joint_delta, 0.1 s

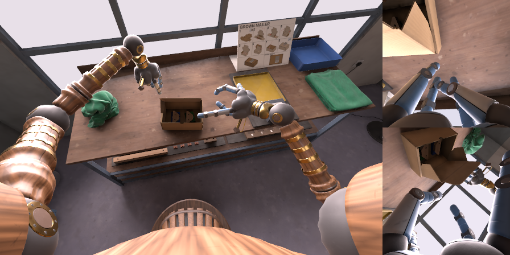R joints 98 37 -106 131 60 -49 -14, 617 -145 267, 63 67 -39, 36 20 91, 35, tips 0 -27 179, 146 0 157, 0 27 179, -146 0 158. L joints 38 61 -76 85 60 -90 -11, 791 184 169, 13 -11 -99, -60 78 -17, 0, tips 0 -27 161, 32 -5 190, -1 -36 190, -32 -4 190. Torso joints 432. Base. Head -2 59. Camera 105 -3 861, 52 -2 -86, -3 -100 0

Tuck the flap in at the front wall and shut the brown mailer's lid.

R484479527531443426614501t500500500i500500500m500501500r500500500 L441526503436513461574500t500499499i499500500m500504499r500500500 B500500500
